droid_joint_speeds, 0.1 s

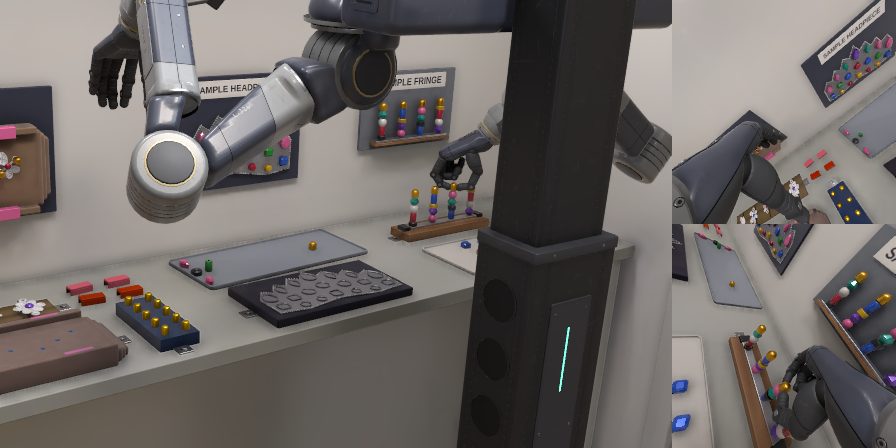R joints 85 54 -82 87 83 -68 -51, 458 -349 900, 3 3 -100, 72 70 4, 3, tips 17 33 105, 18 59 107, 7 43 71, -9 40 63, -21 40 56. L joints 91 69 -43 116 79 -104 10, 354 401 1149, 0 0 -100, -100 0 0, 96, tips 15 12 123, 21 -106 124, 4 -106 125, -13 -107 122, -28 -104 102. Torso joints 625. Base. Camera -941 947 1434, 77 -55 -31, -57 -82 6

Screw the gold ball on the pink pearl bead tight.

[0.42, -0.44, -0.32, 0.84, -1.90, 0.31, 2.57, 1.00, 0.000, 0.000, 0.000, 0.000, 0.000, 0.000, 0.000, 0.000, 0.000, 0.000, 0.000, 0.000, 0.008, 0.011, -0.015, 0.00, 0.00, 0.00, 0.00, 0.00, 0.00, 0.00, 0.00, 0.000, 0.000, 0.000, 0.000, 0.000, 0.000, 0.000, 0.000, 0.000, 0.000, 0.000, 0.000, 0.000, 0.000, 0.000, 0.000, 0.000, 0.000, 0.00]
